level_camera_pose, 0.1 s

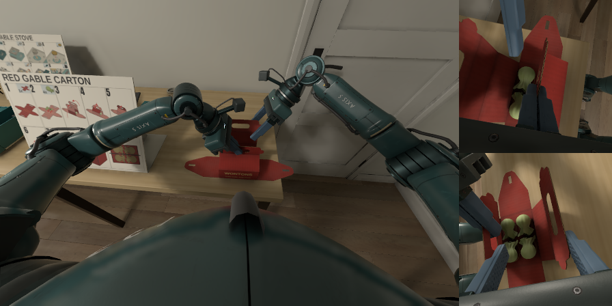R 80 332 378, -58 81 -9, 6 15 99, 76. L 26 356 307, 55 83 6, -6 11 -99, 1. Base. Head 5 50. Camera 459, 0 77 64, 100 0 0
R520583345442581491506515599076 L507589327555583506494511401001 B500500500 E500500

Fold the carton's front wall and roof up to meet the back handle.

R519581335442581490506516598072 L507589327555583506494511401000 E499500
